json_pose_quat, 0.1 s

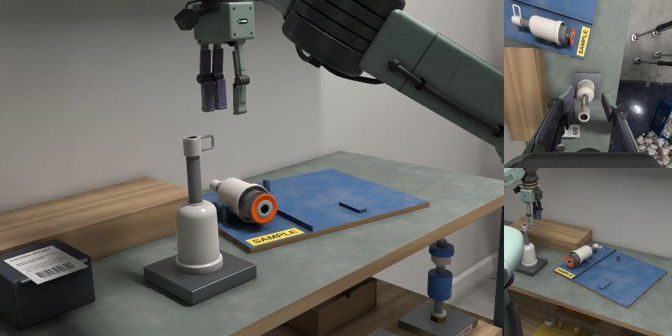R 741 -16 283, 1 0 -100, -96 27 -1, 46. Camera 247 769 421, 48 -84 -26, -87 -49 -4
{"arm": {"position": [0.741, -0.016, 0.283], "rotation": [0.002, -0.604, 0.797, -0.003], "gripper": 0.046}}

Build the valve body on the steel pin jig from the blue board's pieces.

{"arm": {"position": [0.721, -0.061, 0.283], "rotation": [0.000, -0.604, 0.797, -0.003]}}
